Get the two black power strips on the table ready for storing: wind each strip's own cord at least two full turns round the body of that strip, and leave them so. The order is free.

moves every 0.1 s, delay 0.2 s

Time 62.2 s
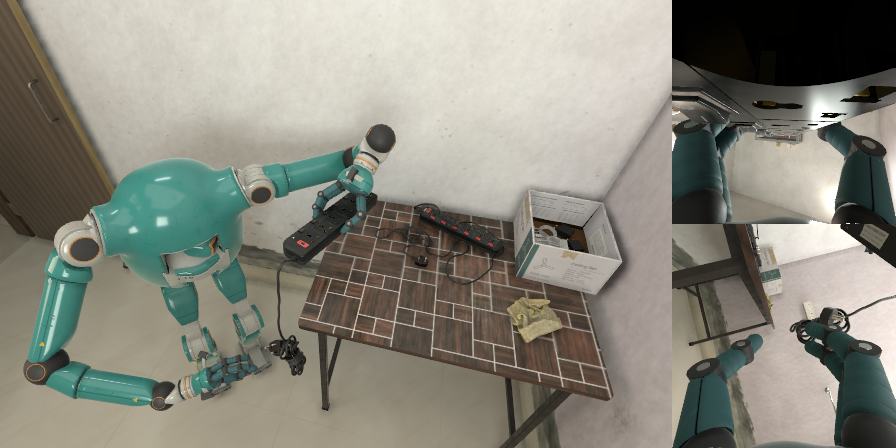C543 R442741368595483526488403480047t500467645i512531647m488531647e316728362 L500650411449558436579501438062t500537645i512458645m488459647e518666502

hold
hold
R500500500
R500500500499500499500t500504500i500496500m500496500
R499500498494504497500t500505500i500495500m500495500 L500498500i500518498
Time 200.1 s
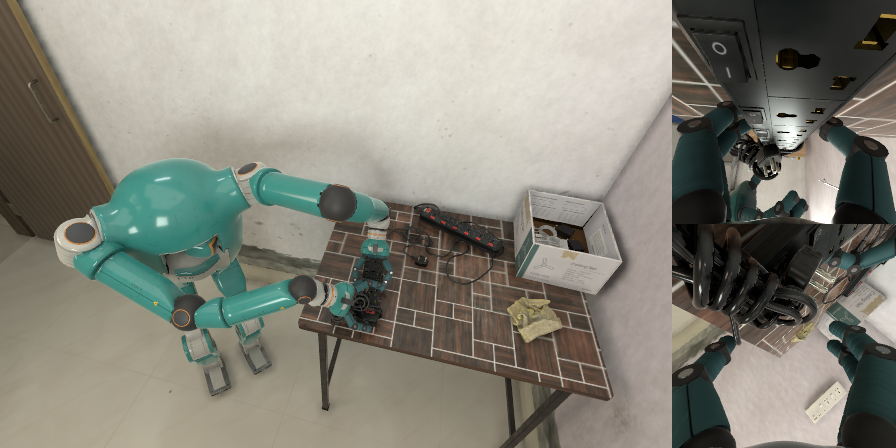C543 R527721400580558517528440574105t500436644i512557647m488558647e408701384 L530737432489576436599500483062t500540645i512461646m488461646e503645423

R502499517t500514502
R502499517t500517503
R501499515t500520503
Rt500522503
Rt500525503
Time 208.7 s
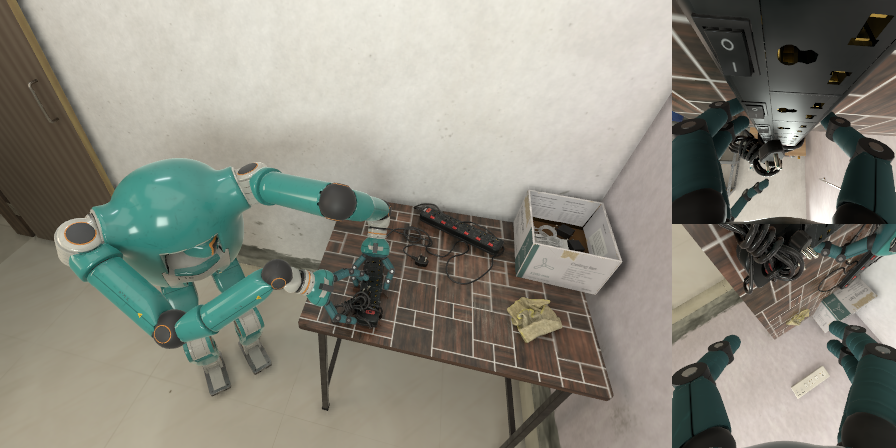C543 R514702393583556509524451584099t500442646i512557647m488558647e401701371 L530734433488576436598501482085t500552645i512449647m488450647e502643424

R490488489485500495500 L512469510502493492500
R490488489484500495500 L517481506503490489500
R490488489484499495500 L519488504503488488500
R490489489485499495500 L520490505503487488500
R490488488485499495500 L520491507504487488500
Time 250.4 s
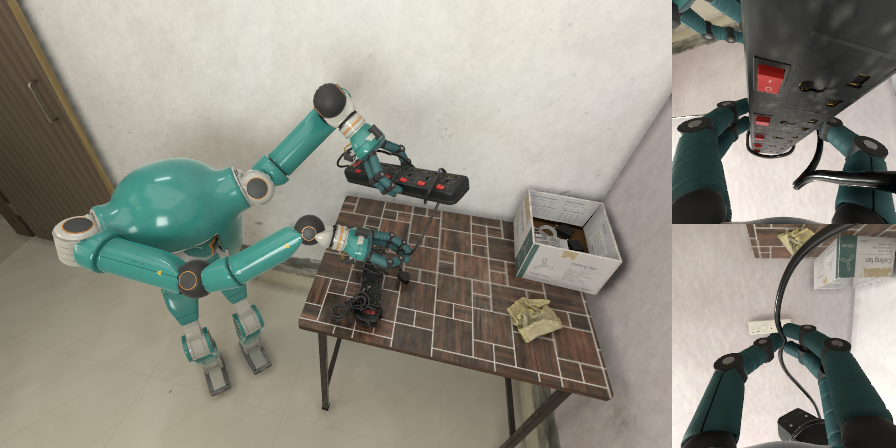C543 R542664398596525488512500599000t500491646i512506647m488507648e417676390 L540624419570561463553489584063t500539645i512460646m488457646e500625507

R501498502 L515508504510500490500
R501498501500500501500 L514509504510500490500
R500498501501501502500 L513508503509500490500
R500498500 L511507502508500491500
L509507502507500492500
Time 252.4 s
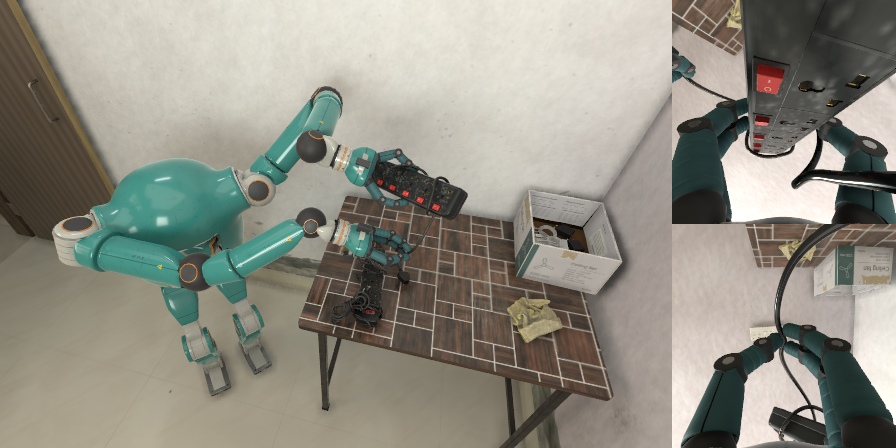C543 R542664399594531487514500599000t500491646i512506647m488507648e418672392 L542629420593532484534433566063t500538645i512460646m488456646e495618504

L487493499503499494500e495493496
R499500500 L492495499502500496500e500498497
R500501500 Le501500500
hold
hold
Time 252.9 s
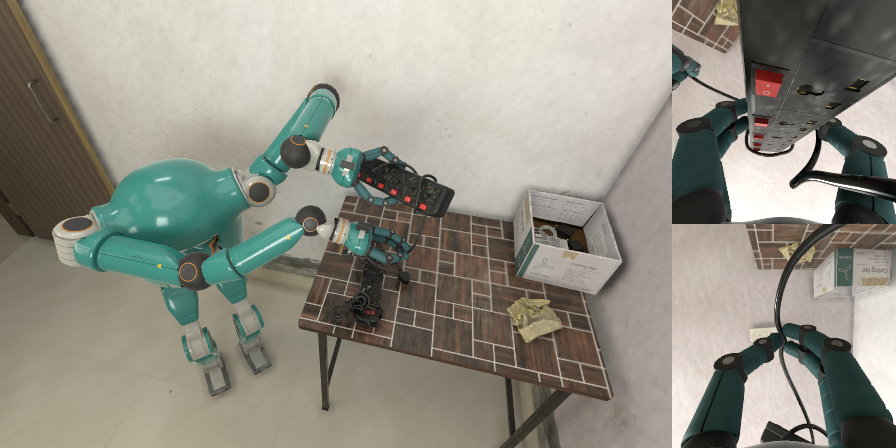C543 R542664399594533487514500599000t500491646i512506647m488507648e419671392 L536626420596525486528427562063t500538645i512459646m488456647e493615501

Rt500528483i500478488m500476487
Rt500526485i500480490m500478489
Rt500524487i500481491m500479490
Rt500523487i500482491m500480490
Rt500522488i500483492m500481491
Rt500522489m500482491
Rt500521489i500484492m500502499
Rm500505500
Rm500505499
Rm500505499
Rm500505499
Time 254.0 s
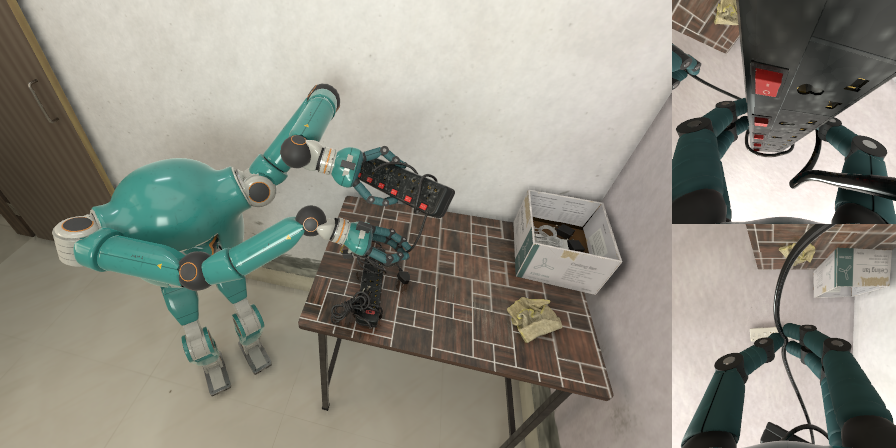C543 R542664399594533487514500599000t500493646i512507647m488511648e419671392 L536626420596525486528427562063t500538645i512459646m488456647e493615501

Rm500505499
Rm500506499
Rm500507500
Rm500508500
Rm500509501
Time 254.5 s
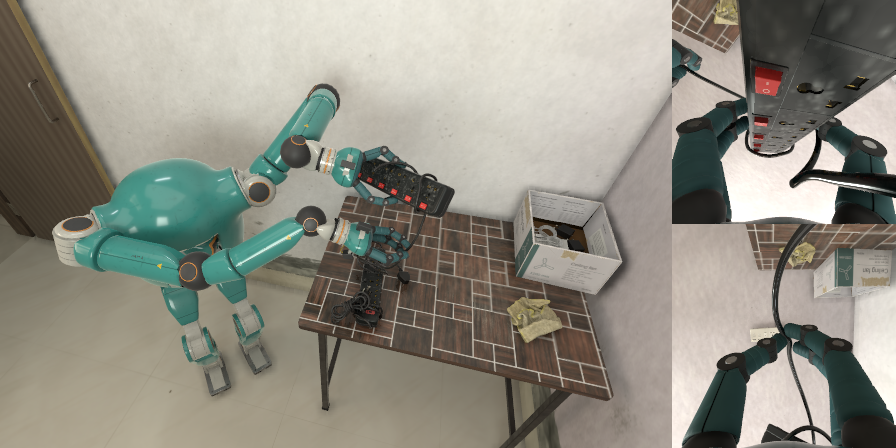C543 R542664399594533487514500599000t500495644i512508647m488518646e419671392 L536626420596524486528427563063t500538645i512459646m488456647e493615501

Rm500509500
Rm500508500
hold
L501500500
L507501501502500498500
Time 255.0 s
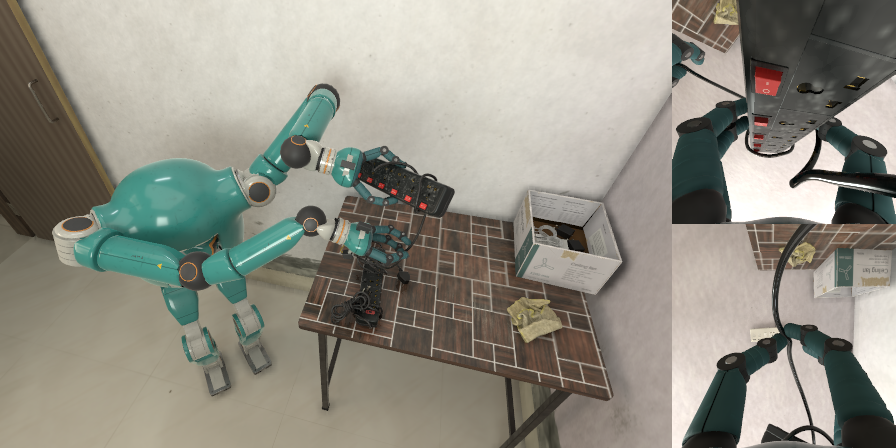C543 R542664399594533487514500599006t500496644i512508647m488530647e419671392 L536626420596524486528427563063t500538645i512459646m488456647e493615501

R500500499 L515503501504500496500
R500501498 L520506501505500494500
R500502497 L522507501506500493500
R500502496 L524508502508500493500
R500502496 L525509503509500493500
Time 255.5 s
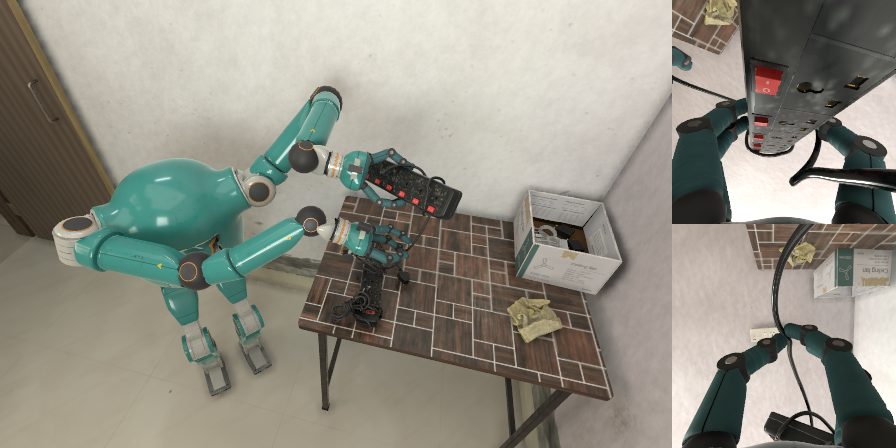C543 R542664399594533487514500599007t500496644i512508647m488533647e419671392 L542628420597520487524423559063t500538645i512459646m488456647e495617502

R500502496 L527510503510500492500
R499503495 L527511504510500491500
R499503495 L527512506511500490500
R499503496 L527511507511499489500
R499502497 L526510508510498488500
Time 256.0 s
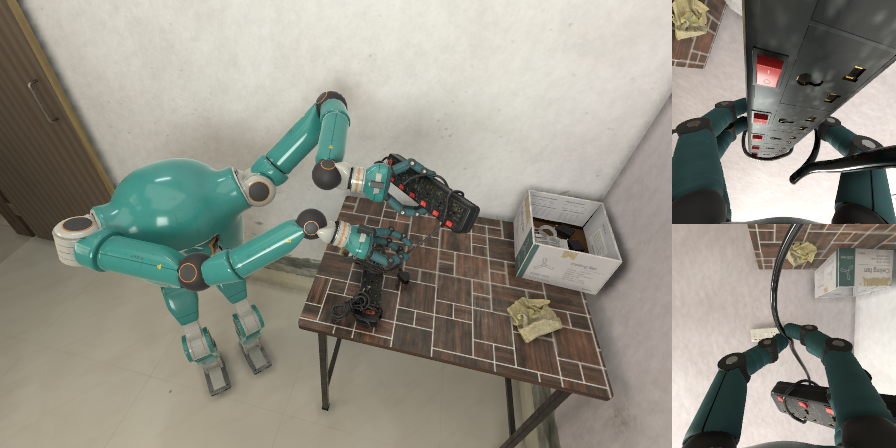C543 R542665397594533487514500599006t500497644i512507647m488533647e418671391 L556634421599510488514411543064t500537645i512458647m488454646e499621502

R498502497 L525511508510497488500
R499500499 L523511508510496488500
L522508509509496487500
L519507508508497487500
L516505508507497486500
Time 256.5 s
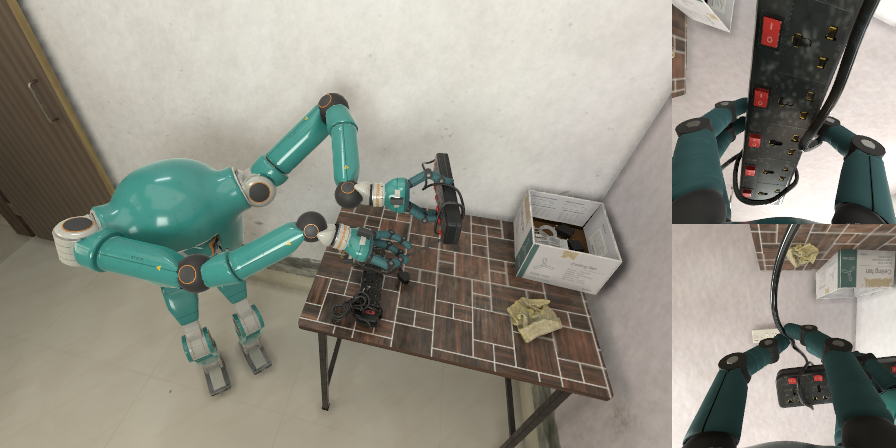C543 R542665396593533487514500599005t500498643i512507647m488533647e418672391 L569641424599492490494403523063t500536645i512458647m488454646e500622501

L514503507506497485500
L512502505505497485500
L510501504505498485500
L508500504505499485500
L507501503506499485500
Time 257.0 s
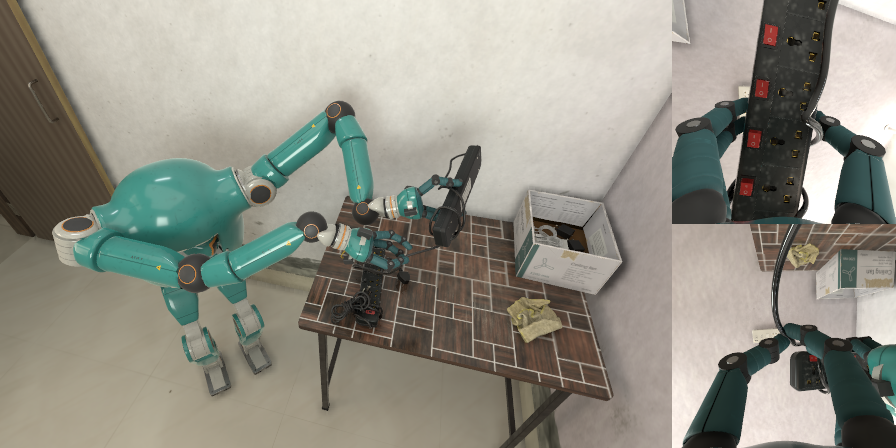C543 R542666396593533487514500599005t500498643i512507647m488533647e418672391 L577643427594468490469406511062t500536645i512458647m488455645e505627497

L506501502507498485500
L506501503507497486500
L505501503507497486500
L504501503508497486500
L504502504508496487500
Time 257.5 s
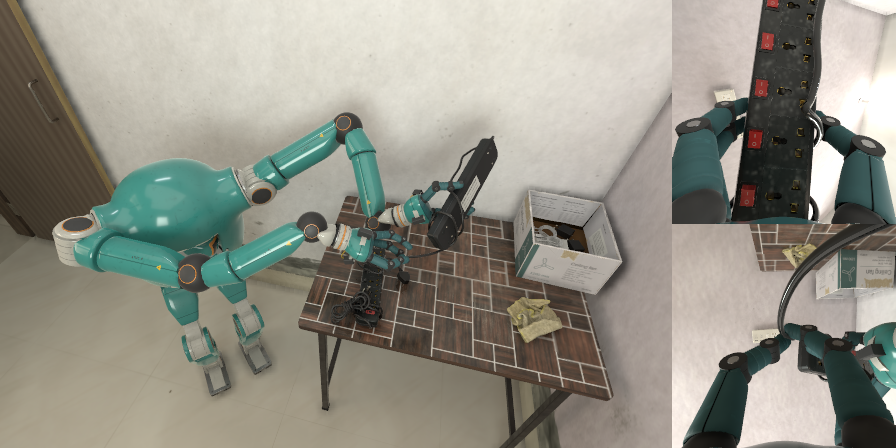C543 R542666396593533487514500599004t500499643i512507647m488533647e418672391 L580644428583446486445416501062t500536645i512458647m488456646e510634495

L504502504507495488500
L504503505507494488500
L503503507507494489500
L502503507507494490500
L502501506506494491500t500470491i500528495
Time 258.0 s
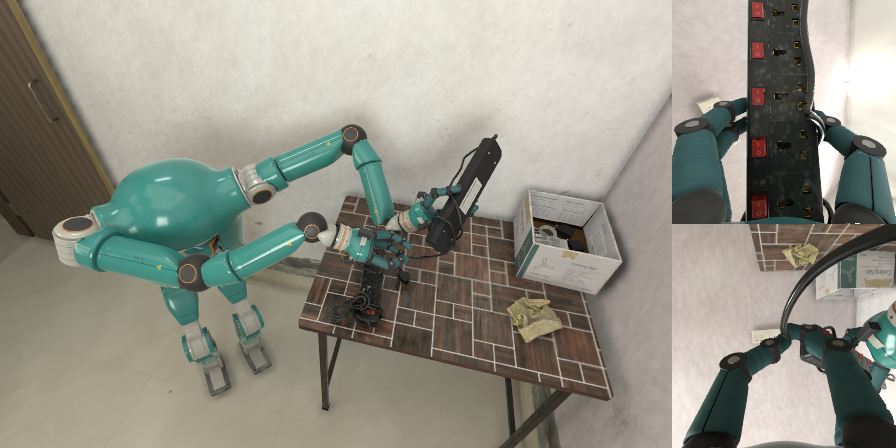C543 R542666396594533487514500599003t500500643i512507647m488533647e418672391 L581645429571432481430430489063t500537645i512457646m488458646e515646498

L503502506505494492500
hold
hold
L502498504502495496500
hold
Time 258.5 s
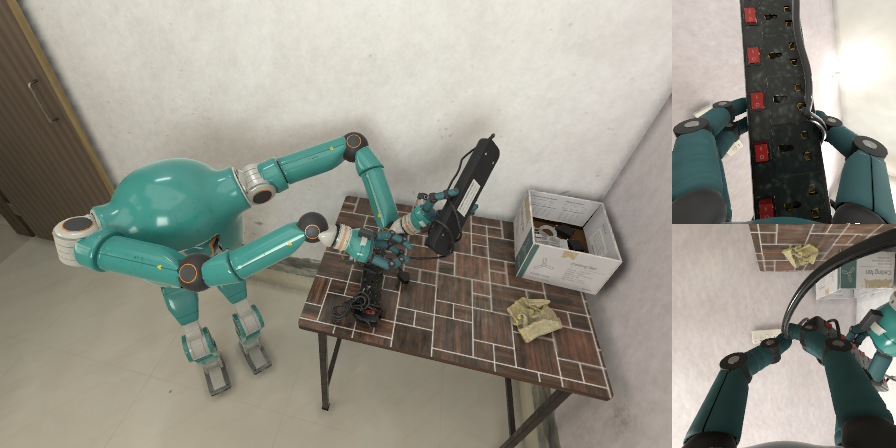C543 R543666396593533487514500599003t500500643i512507647m488533647e418671392 L581647430565427479424438482063t500538645i512456646m488459646e516653501

L503499505502496496500
hold
hold
R497498496 L503499502502496499500
R496498494 L503501499502497502500
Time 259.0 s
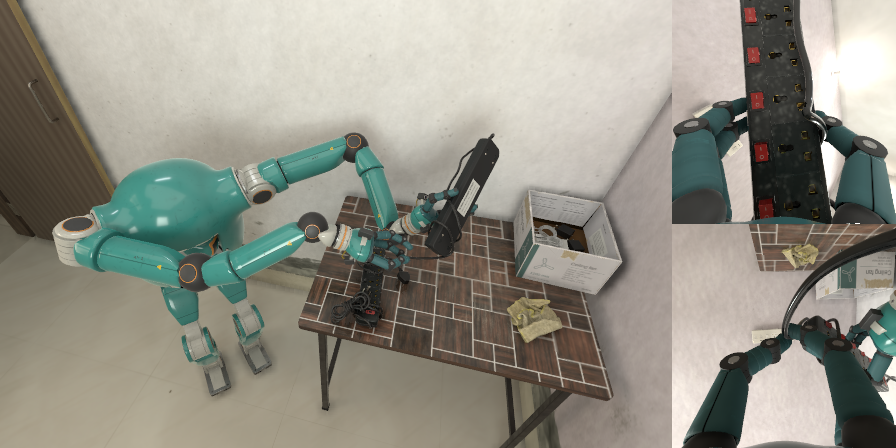C543 R543666396593533487514500599003t500500643i512507647m488533647e418671392 L581647430564426479424438482063t500538645i512456646m488459646e516653501

R496499493 L502502497501498504500
R496500493 L501503497501498505500
R497500492 L500504497501499507500
R497501491 L499506496501499509500
R497501490 L498507497501499510500
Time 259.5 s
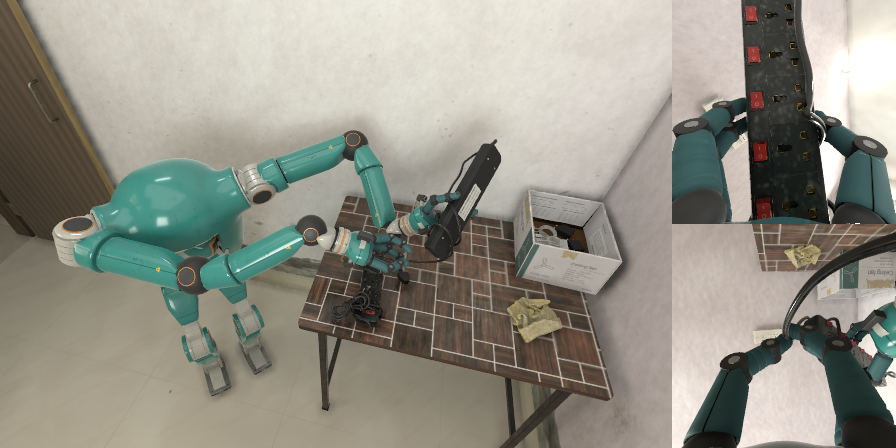C543 R542667394593533487514500599002t500501642i512508647m488533647e418673390 L582649428571433478430431483063t500537644i512456646m488458646e516650500

R498502490 L497510498500499512500
R498502490 L496510499500498513500
R498503490 L495511501500498514500
R498502490 L494511503499498514500
R497502490 L493511505499497514500
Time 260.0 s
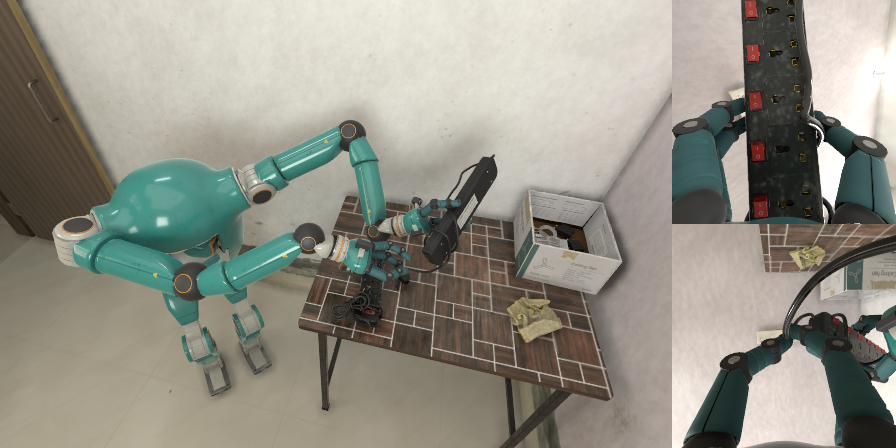C543 R541668388593533487514500599002t500501642i512507647m488533647e416674386 L581655426584451479447417482063t500536644i512455646m488458646e512639495

R498502491 L492510506499496515500
R498502492 L491510507498496515500
R498501492 L489509507497496514500
R498501492 L488508507496496514500
R499501493 L488507506496496514500
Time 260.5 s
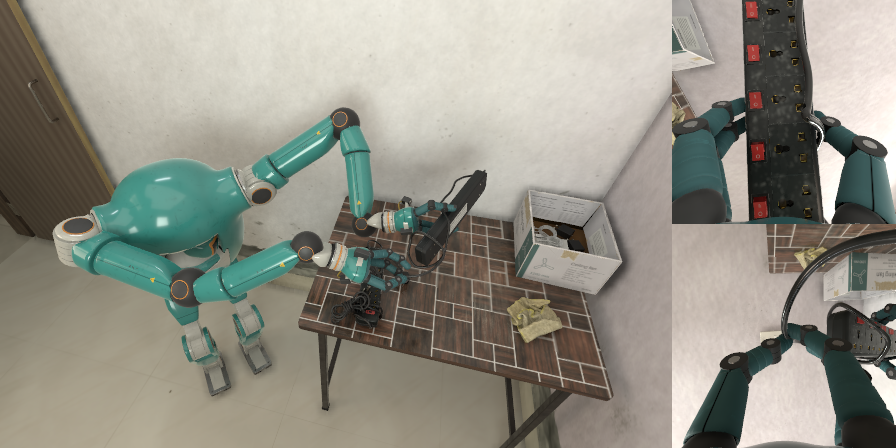C543 R540669383594533487514500599002t500501642i512507647m488533647e415676383 L577662429596476485473405482062t500536644i512455646m488457646e507628494

R499501494 L486506505496496514500
R498501495 L484505505495495513500
R498501495 L482504505495495513500
R499502495 L481502505495496514500e490493510
R499502496 L480499505495496514500e492497514
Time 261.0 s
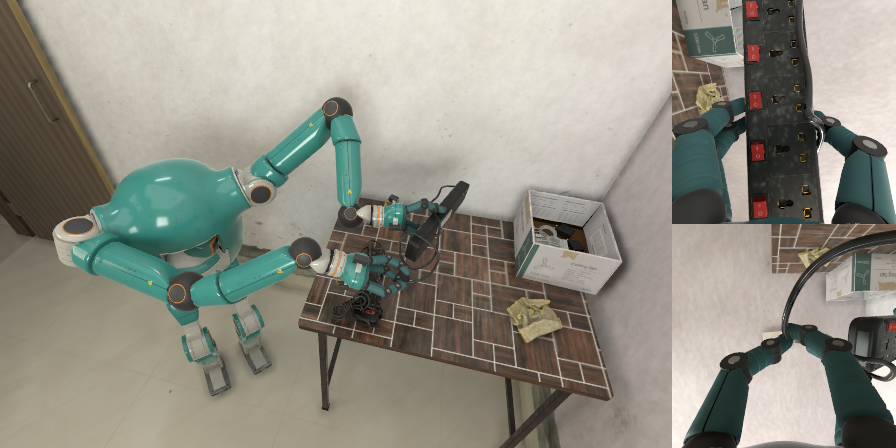C543 R539670380594533487514500599002t500501642i512507647m488533647e414677381 L569667432600501493501401489062t500536644i512455646m488457646e502622496

R500502497 L479498506495495513500e493497513
L478496506495494513500e491495510
R500502500 L476492507495493512500e493498512
R500502502 L475490508495493512500e496503514
R501502505 L476489508495493512500e496502512
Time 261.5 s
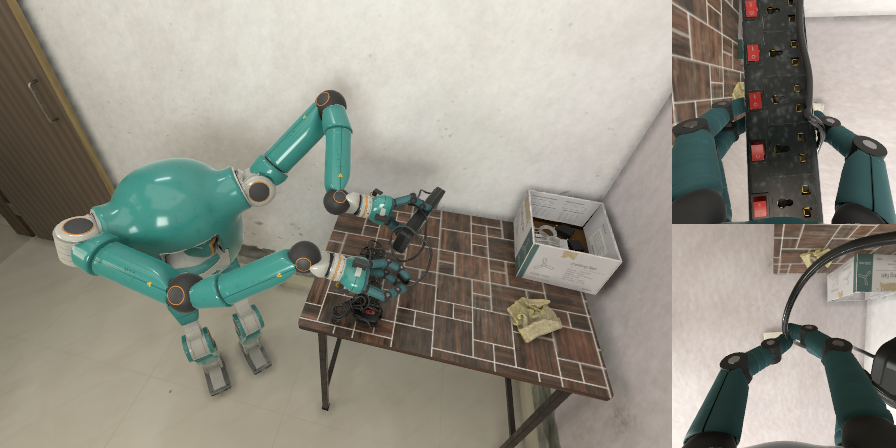C543 R539671378594533487514500599002t500501642i512508647m488533647e414677381 L559668435597525500525403498062t500536644i512455646m488457646e497619503

R501502507 L477488507495494512500
R500500508 L478486505494494512500
R500500510 L479484503492495511500
R501500511 L481484500492496509500
R501500511 L484483499491497508500
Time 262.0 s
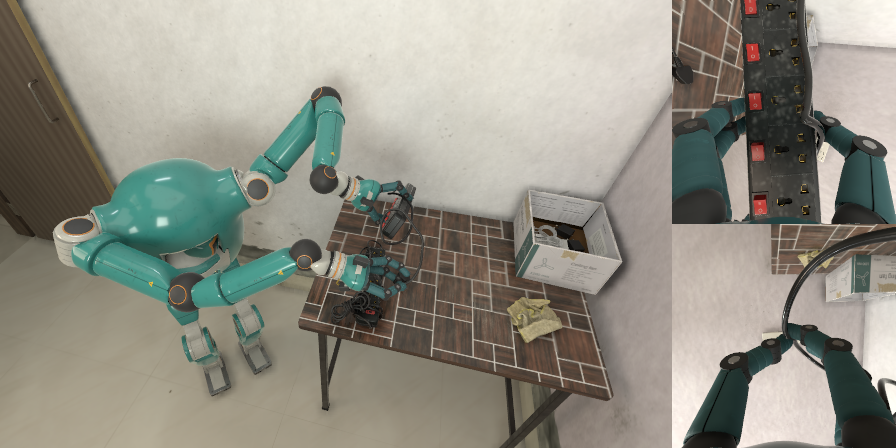C543 R539672381594533487514500599002t500501642i512508647m488533647e414678382 L545662440587549509548413512062t500536644i512455646m488457647e494620508

R501500509 L486483497491498506500
R501500507 L488483497492499504500
R500500506 L490484497492499503500
R500500505 L491487497493500503500
L494492498
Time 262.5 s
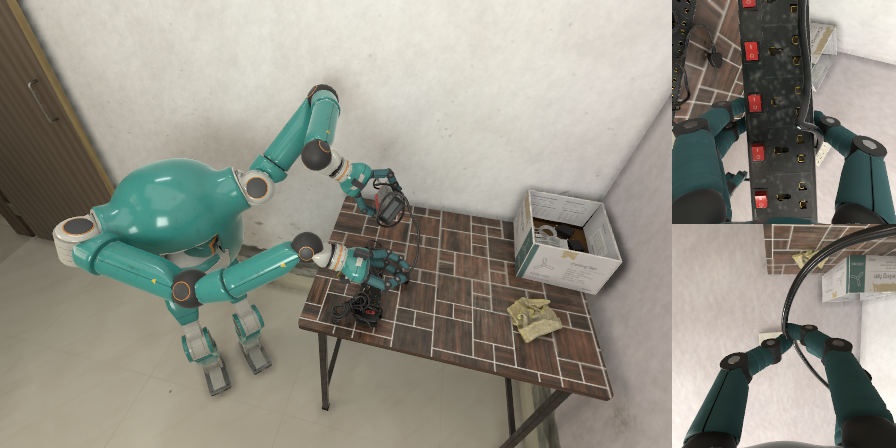C543 R540672386594533487514500599002t500501642i512508647m488533647e415678384 L536654439578562505559424527062t500536644i512455646m488457647e492619511

L498496500498500500500
R500501500
hold
R500500500
hold
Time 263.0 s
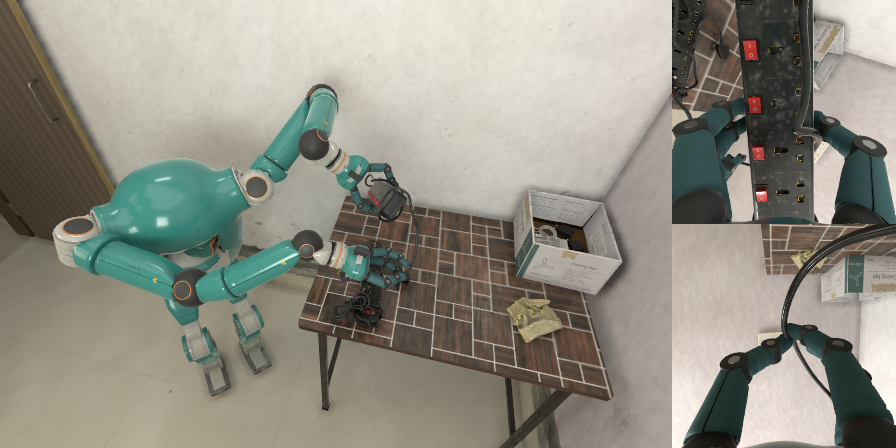C543 R540672388594533487514500599002t500501642i512508647m488533647e416678385 L533651438576565502561427532062t500536644i512456646m488458647e492619512

hold
R500499500 L495494499497500500500
R500497500 L491488499495501501500
R499496501 L489484499494501501500
R499497501 L488483499493501501500
R500497502 L488482497492501501500
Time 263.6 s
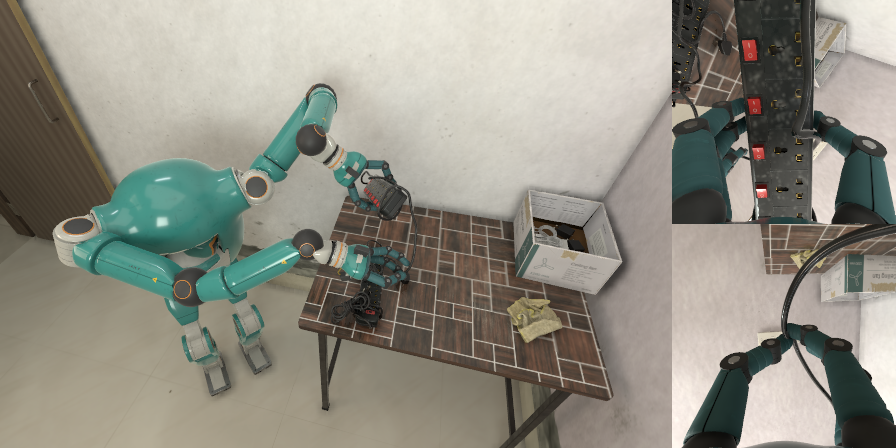C543 R540671388594533487514500599002t500501642i512508647m488533647e416677385 L531648438575566499562429534062t500536644i512456646m488457647e491619513

R500497502 L488482495491502501500
R500498503 L489482494489502500500
R500499504 L490482493488502500500
R500500505 L492482492488502499500
R500500504 L493482491488502499500
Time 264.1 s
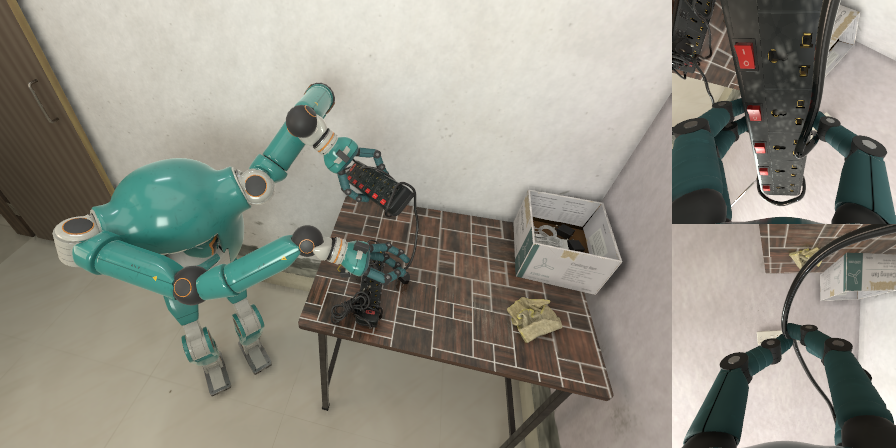C543 R540669389594533487514500599002t500501642i512508647m488533647e416676386 L525639436574566486565437543062t500536644i512457646m488457647e490620515

R499499504 L494483490488502499500e508507500
R499499504 L496484490489501498500e513510497
R500500503 L498486491489500498500e510507497
R499500502 L498487492490499499500
R499499502 L498488492491499498500
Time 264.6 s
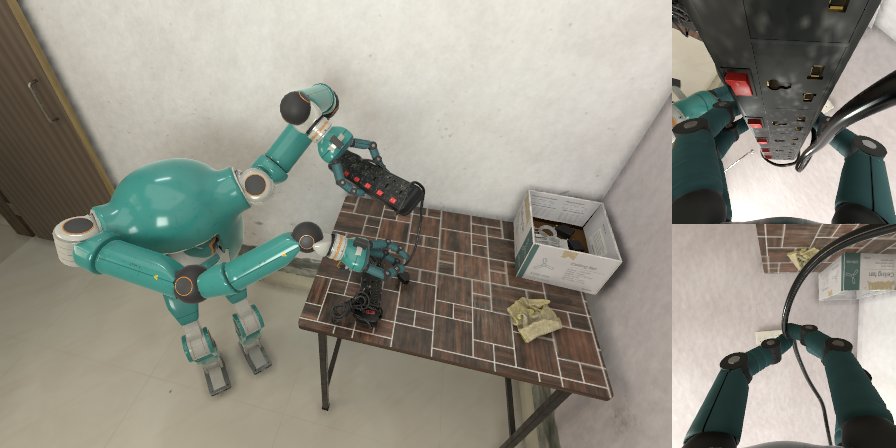C543 R540669391594533487514500599002t500501642i512508647m488533647e416676386 L522630430573561471566446553062t500536644i512457646m488457647e493623515

R499500502 L499490493492500498500
L500492494492500498500
R499501501 L501493495494499499500
L500495497496499499500
hold
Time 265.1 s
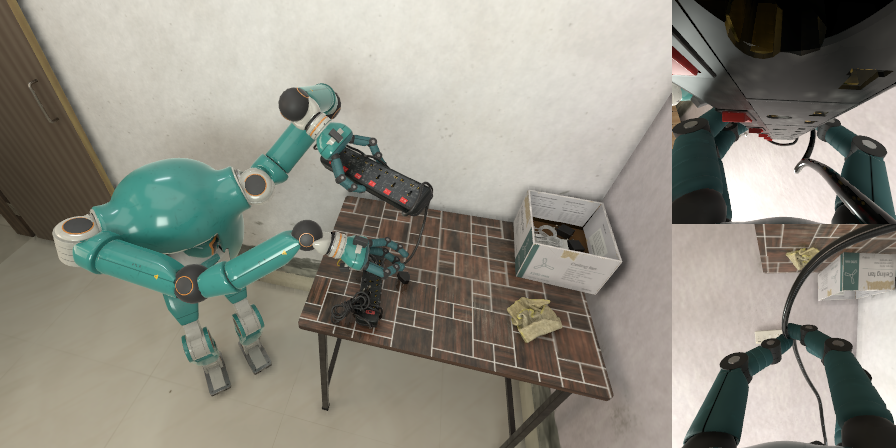C543 R540669392594533487514500599002t500501642i512508647m488533647e416676387 L522625426574556462565454561062t500536644i512457646m488457647e494624514

R500500500
hold
L500499500
R499498501 L502500499499499497500
R499495501 L504501498499497495500
R498493501 L505501497499496494500
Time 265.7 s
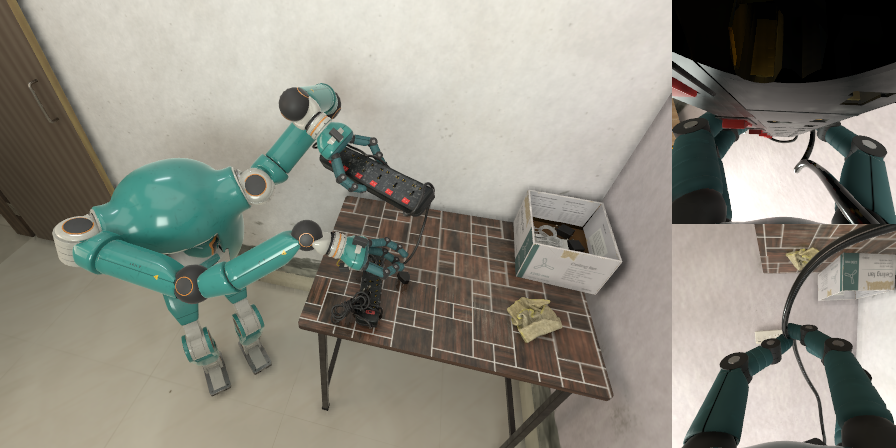C543 R539669392594533487514500599002t500501642i512508647m488533647e416677387 L522625425574555462565455562062t500536644i512457646m488457647e494623514

R498493501 L506502497499496493500
R498492501 L508502497499496492500
R498493502 L510503497499495492500
R498493502 L511503496499495491500
R498494502 L510504496500495491500e504500494
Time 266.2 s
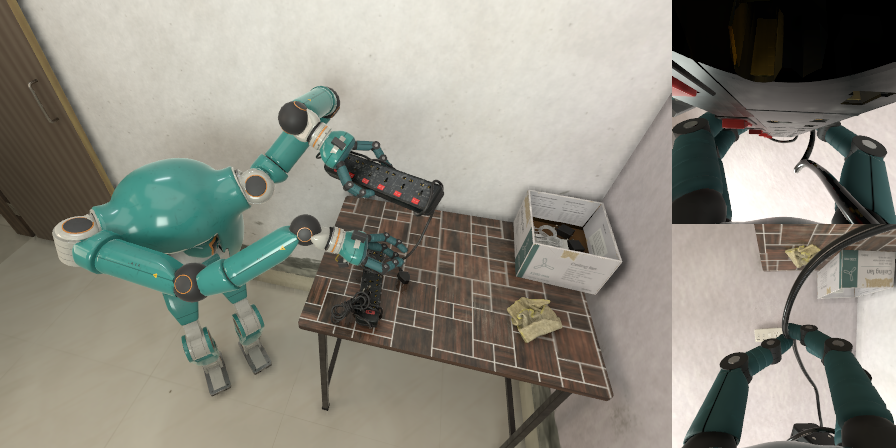C543 R539665393594533487514500599002t500501642i512508647m488533647e416675387 L526627423582546467555449566062t500536644i512457646m488457647e494622513

R499495501 L510503498500495491500e507502493
R500497501 L509503498499495491500e506501494
R499497500 L507502499499496491500
R499497499 L505502499500497492500
R500497499 L504500499499497492500
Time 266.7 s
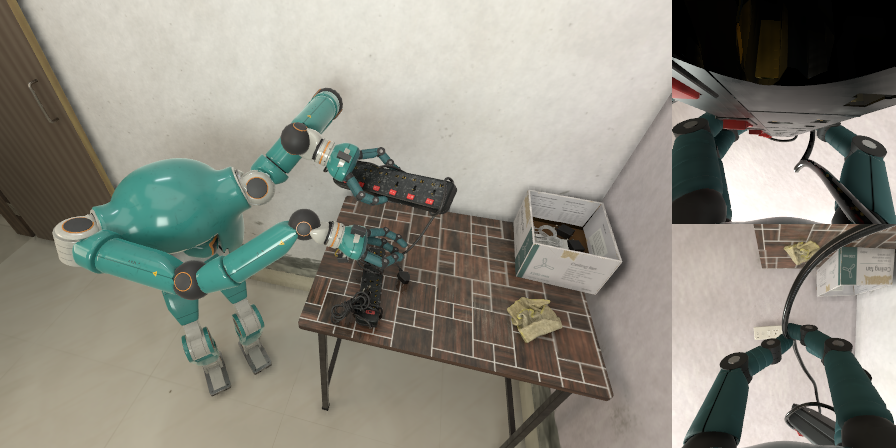C543 R538662394594533487514500599002t500501642i512508647m488533647e417673387 L532629422591533474541442570062t500536644i512457646m488457647e495621509

R500499499 L503500499499497493500
L502499500
R499501499
hold
hold
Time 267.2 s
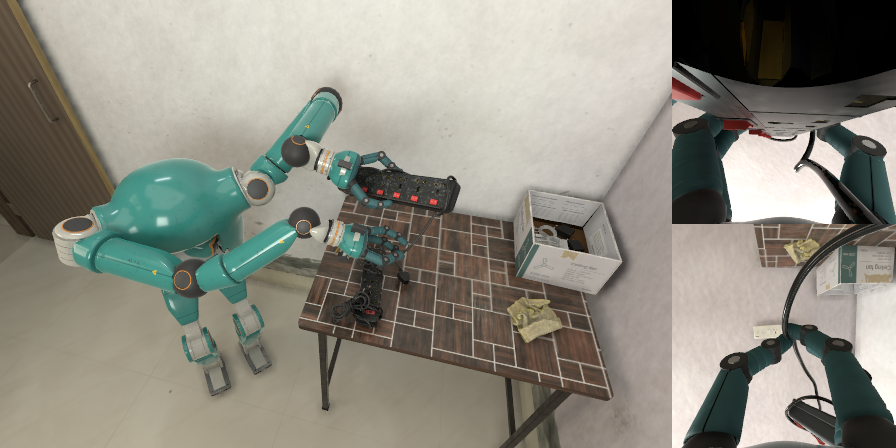C543 R538660394594533487514500599002t500501642i512508647m488533647e417672387 L534630421594525477534438571062t500536644i512457646m488457647e495620508

R498502499 L503496502499498498500
R497502499 L505495503499497498500
R497503498 L506494503498496497500
R496504498 L507493504498496497500
R496504497 L508491504498495497500
R496505497 L508490505497494496500t500473492m500530495
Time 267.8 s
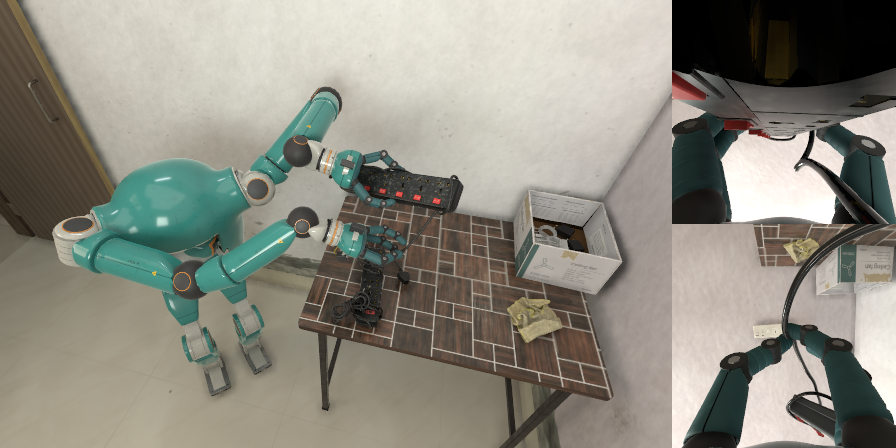C543 R538660394594532487513499599002t500501642i512508647m488533647e417672387 L536630422595525479532438571062t500535644i512456645m488456646e495620508

R496506496 L508490505497494495500
L508490506497495495500
R497506497 L507490506497495496500
L506491505497494496500
L505491504
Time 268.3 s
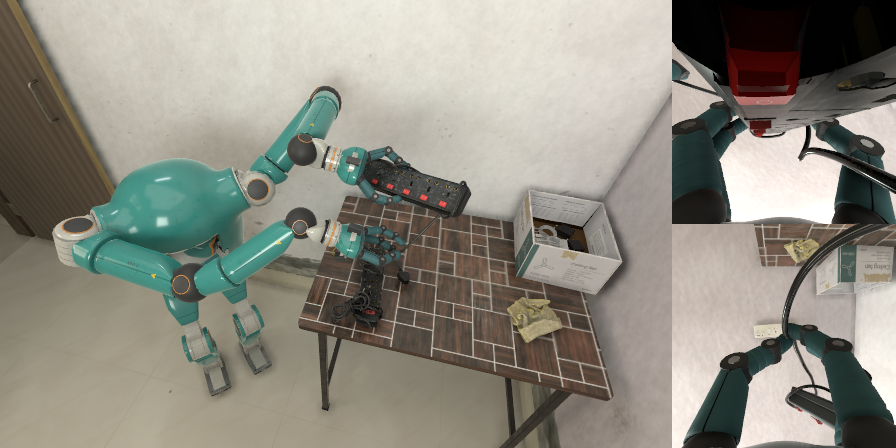C543 R537660394594532487513499599002t500501642i512508647m488533647e416674385 L539628423595524483529438573064t500535645i512455645m488454646e494619507

hold
hold
hold
L504495502495496497500
L505497501495497499500
